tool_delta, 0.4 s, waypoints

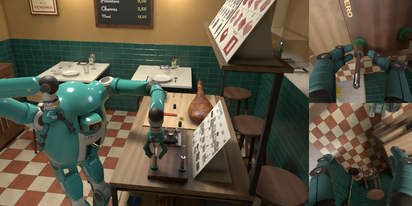R -387 574 872, 0 100 0, 57 0 82, 126, tips 0 -75 146, 12 74 147, -12 74 147. L 15 775 1040, 0 100 1, 93 0 -36, 31, tips 0 25 145, 12 -24 147, -12 -24 146. Base. Camera 1767, 1 42 91, 100 -1 0

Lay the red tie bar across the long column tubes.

R500500500i500500500m500500500 L500499400500500500501t500500500i500499500m500500500 B500500500
